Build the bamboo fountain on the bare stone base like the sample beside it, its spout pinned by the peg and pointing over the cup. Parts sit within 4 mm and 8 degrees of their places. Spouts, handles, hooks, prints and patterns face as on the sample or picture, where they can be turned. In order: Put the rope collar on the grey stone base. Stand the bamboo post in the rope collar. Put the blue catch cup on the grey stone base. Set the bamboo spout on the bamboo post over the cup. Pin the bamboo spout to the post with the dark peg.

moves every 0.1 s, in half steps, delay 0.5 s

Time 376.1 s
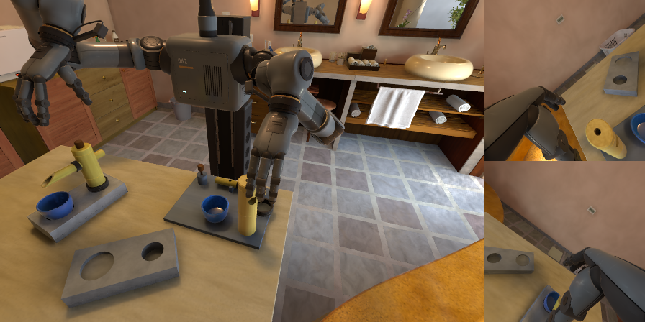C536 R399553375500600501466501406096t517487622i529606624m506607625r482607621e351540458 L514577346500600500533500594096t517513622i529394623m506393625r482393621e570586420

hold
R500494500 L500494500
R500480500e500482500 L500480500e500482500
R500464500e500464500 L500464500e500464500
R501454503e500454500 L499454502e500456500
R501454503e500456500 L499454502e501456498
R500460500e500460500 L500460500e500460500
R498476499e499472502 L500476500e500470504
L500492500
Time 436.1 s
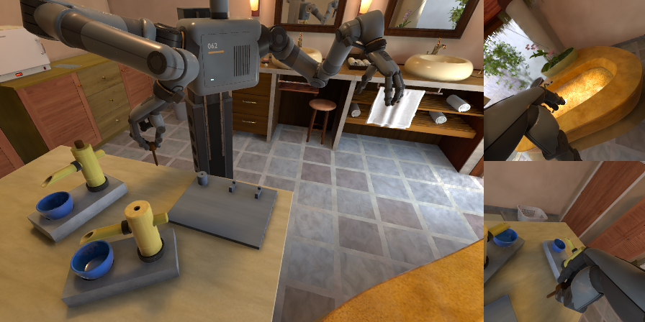C536 R440581385500600501401500486010t516534623i525559624m506561625r486543556e383509413 L611565438500600500449500586096t517513622i529394623m506393625r482393621e591574528

R544470408498474499500
R547476411498474499500e544494456
R545484415498476499500
R538494430498480499500
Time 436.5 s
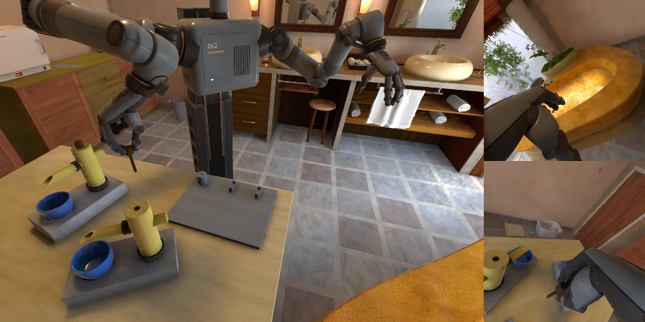C536 R434572364500600500408500461010t516534623i525559624m506561625r486543556e382509416 L611564438500600500449500586096t517513622i529394623m506393625r482393621e591574528

R526510455498486499500
R514514476
R505508491t505531486i499483493
Rt504524491i499487495m500486494
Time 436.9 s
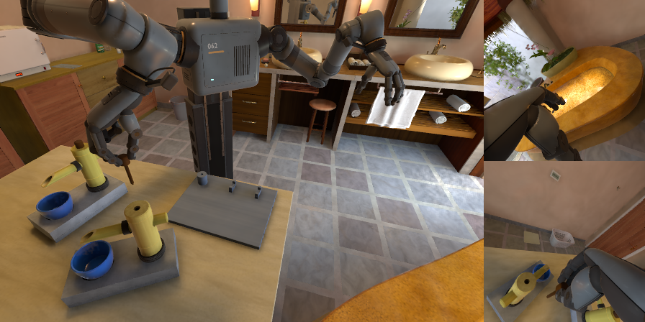C536 R441566347500600500416500446010t516534623i525559624m506561625r486543556e389508408 L611565438500600500449500586096t517513622i529394623m506393625r482393621e591574529

hold
hold
hold
hold
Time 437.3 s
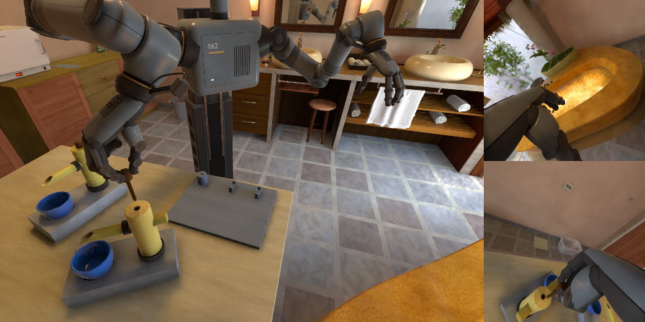C536 R447566334500600500424500435010t516534623i525559624m506561625r486543556e394508403 L612565438500600500449500586096t517513622i529394623m506393625r482393621e591574529

R500502500
hold
hold
hold
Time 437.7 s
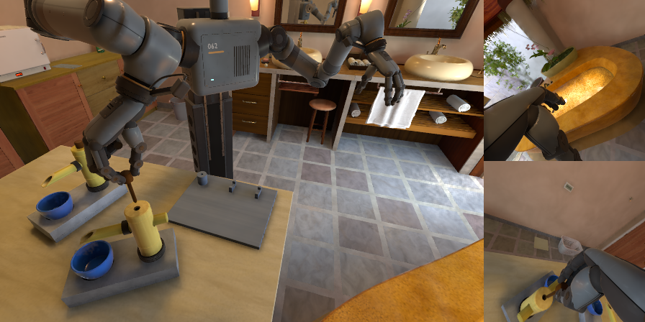C536 R448566333500600500424500435011t517533623i525560624m506561625r486543556e395508402 L612565438500600500449500586096t517513622i529394623m506393625r482393621e592574528

R502508497501498503500
R501516494502498504500
R500522496
R499524497
R500524500
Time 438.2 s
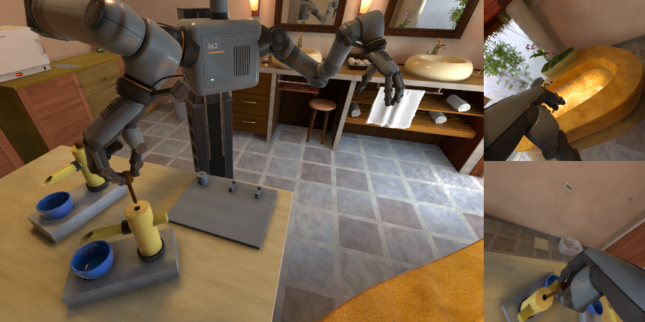C536 R448567333501600500424500435011t517533623i525560624m506561625r486543556e395509402 L611565438500600500449500586096t517513622i529394623m506393625r482393621e592574528

R500524500
R499526502t504526490i499486495m500486493
R500526500t504529488i499485494m500484492
R501524498t505532485i499483493m500483491
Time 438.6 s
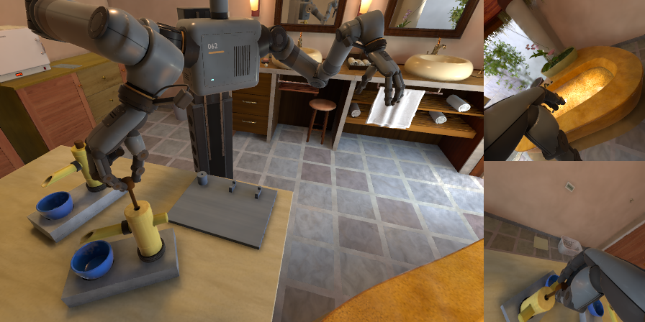C536 R448569332499600501424500435011t517533623i525560624m506561625r486543556e396509401 L612565438500600500449500586096t517513622i529394623m506393625r482393621e592574528

R501522498t505534484i499482492m500482490
R498520499
R497520501
R500520500
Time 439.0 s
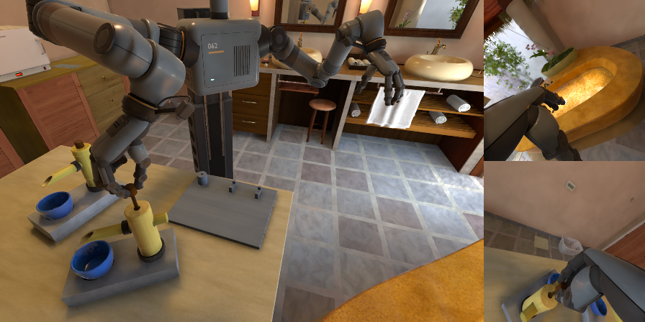C536 R448574333499600500424500435011t517533623i525560624m506561625r486543556e396510401 L611564438500600500449500586096t517513622i529394623m506393625r482393621e592574528

R500520500
hold
hold
R500504500
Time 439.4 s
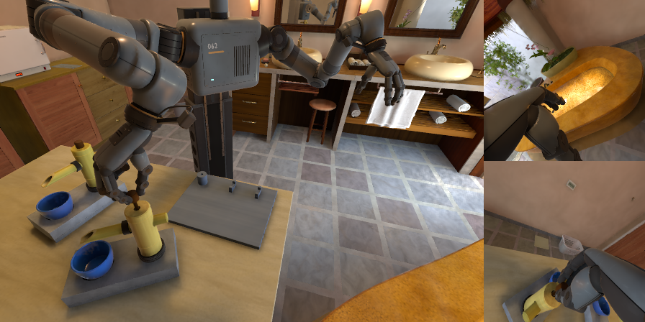C536 R448578332499600501424499435010t517533623i525559624m506561624r486543556e397511400 L611565438500600500449500586096t517513622i529394623m506393625r482393621e592574528

hold
hold
R500508500
R500512500
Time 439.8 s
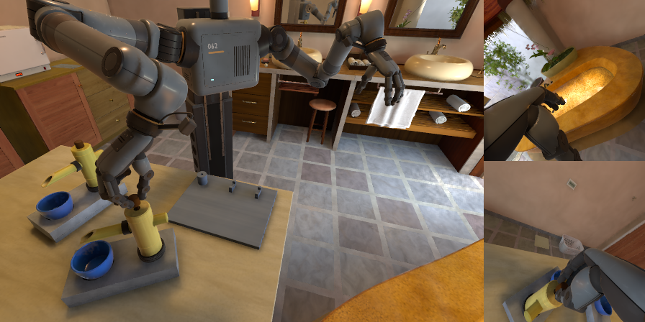C536 R448581333499600501424499435010t517533623i525559624m506561624r486543556e397512399 L611565438500600500449500586096t517513622i529394623m506393625r482393621e592574528

R498514499
R498514499
R498516499
R498516499
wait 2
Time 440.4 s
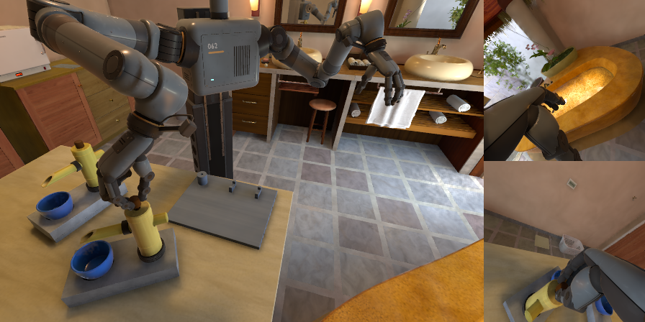C536 R448582333499600500424499435010t517533623i525559624m506561624r486543556e397512399 L611565438500600500449500586096t517513622i529394623m506393625r482393621e592574528

hold
Rt502518494i499491497m500490496
Rt500501500i500499500m500499500
Rt500499500i500501500m500501500
